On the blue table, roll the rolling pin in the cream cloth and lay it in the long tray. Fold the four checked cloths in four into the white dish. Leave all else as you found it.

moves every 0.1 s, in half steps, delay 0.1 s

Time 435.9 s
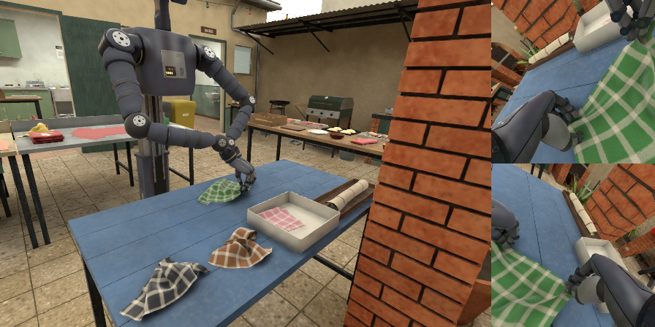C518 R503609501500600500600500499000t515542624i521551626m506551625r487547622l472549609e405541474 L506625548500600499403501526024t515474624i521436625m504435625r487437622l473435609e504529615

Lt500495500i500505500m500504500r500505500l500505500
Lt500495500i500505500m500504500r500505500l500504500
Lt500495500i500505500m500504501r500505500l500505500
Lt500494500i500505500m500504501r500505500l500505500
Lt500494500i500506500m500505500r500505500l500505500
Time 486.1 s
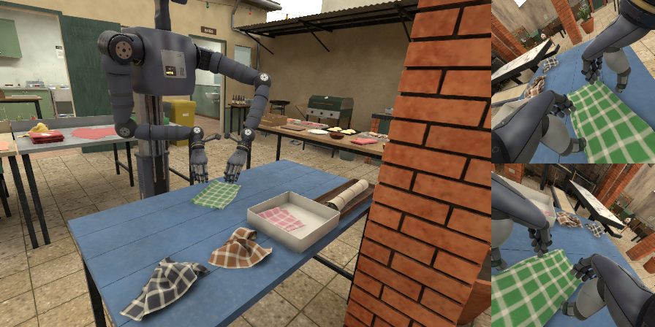C518 R459609521515599496508494400053t515513624i521581625m504581625r487582621l472584609e371554526 L487608520485599502541504591054t515488624i521419625m504419625r487418621l472416609e522500587

R508508517501518498500e530502502 L496512472499522502500
R505506513501514498500e523500503 L498510480499518502500
R503504508501510498500e516500498 L497508486500512500500
R502504505500506500500 L497504492500508500500
L499502497
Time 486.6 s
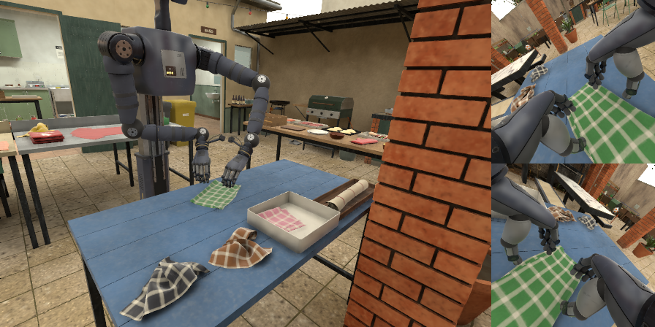C518 R460610523515599494497494400053t515513624i521581625m504581625r487582621l472584609e377555526 L486611516485599504553505585054t515488624i521419625m504419625r487418621l472416609e520502579

Re503500493
R500500500
hold
hold
R500502500 L500502500
R500504500e503502488 L500504500
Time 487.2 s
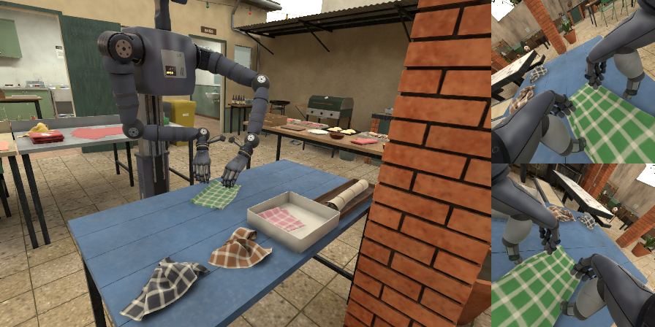C518 R460611523515599494497494400053t515513624i521581625m504581625r487582621l472584609e378555525 L487611516485599504553505585054t515488624i521419625m504419625r487418621l472416609e520502579

R499510502e508504482 L498510499
R500514500503500499500e508504482 L498514499
R502520501e509502484 L497520501502500501500
R499524502e510500487 L499524502
R500524500e512500488 L498524504
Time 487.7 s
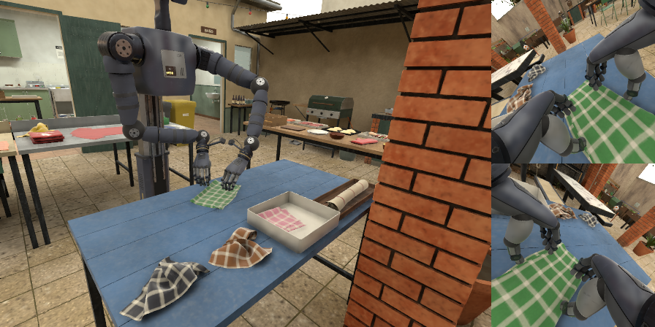C518 R460615524516599495497495400053t515513624i521581625m504581625r487582621l472584609e380555521 L486616516484599505553504585054t515488624i521419625m504419625r487418621l472416609e518506578

R502526501502500501500e512500488 L499524502
R501526503e511502489 L497526501501498498500
R502524501e511500489 L497524501
R500520500e511500489 L499520502
R500516500e509500489 L500516500
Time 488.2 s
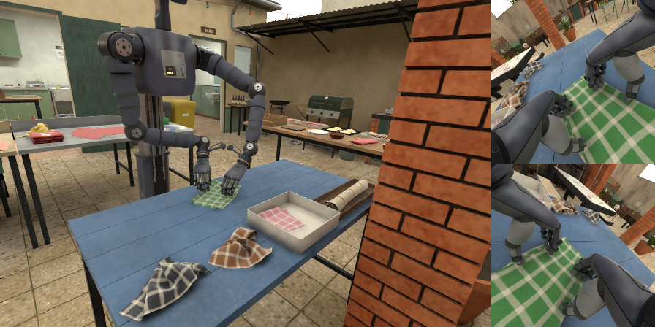C518 R460622524516599496497496400053t515513624i521581625m504581625r487582621l472584609e383555518 L486622516485599505552504585054t515488624i521419625m504419625r487418621l472416609e515511578

R499512502e509500489 L499512502
R499506502502500501500e507500488 L499506502
L500502500
hold
R500500500
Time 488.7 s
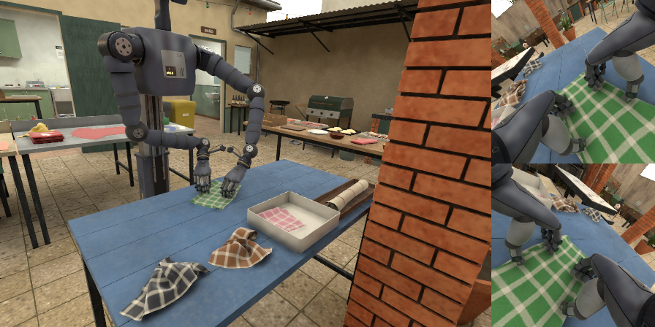C518 R460624524515599496497497400053t515513624i521581625m504581625r487582621l472584609e385555516 L486624516485599505552504585054t515488624i521419625m504419625r487418621l472416609e514513578

hold
L500500500
R500506500 L500504500
R502510501 L500508500
R502512501 L500508500
R500512500
R500510500 L499504502
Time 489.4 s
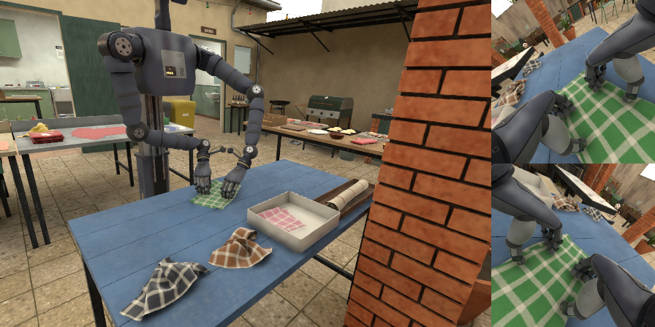C518 R461625524515599496497497400053t515513624i521581625m504581625r487582621l472584609e386555516 L486625516485599505552504585054t515488624i521419625m504419625r487418621l472416609e514514578

R500508500500500500500m500500501
L500506500
R498506499t501499501
hold
Rt501498501
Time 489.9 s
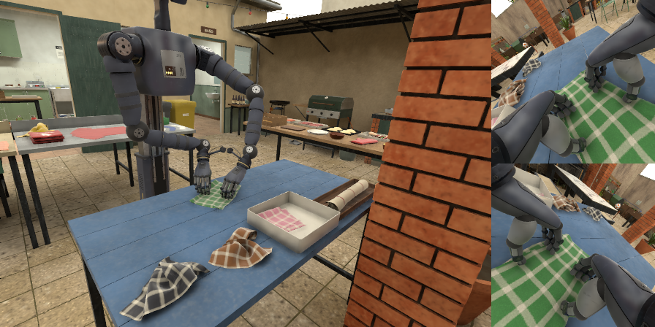C518 R461625524516599496497497400053t515513625i521581625m504581625r487582621l472584609e386555516 L486625516485599505552503585054t515488624i521419625m504419625r487418621l472416609e514514577

Rt501498500 Lm500499500
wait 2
R500506500t500504500i500495500m500495500r500495500l500495500 L499504502t500495500i500505500m500504500r500505500l500504500
hold
Rt500505500i500495500r500495500l500495500 L500504500t500495500i500505500m500505500r500505500l500504500
Ri500495500m500495500r500495500l500495500 Lt500495500i500505500m500505500r500505500l500504500
Rt500504500i500495500r500495500l500495500 Li500505500r500505500l500504500
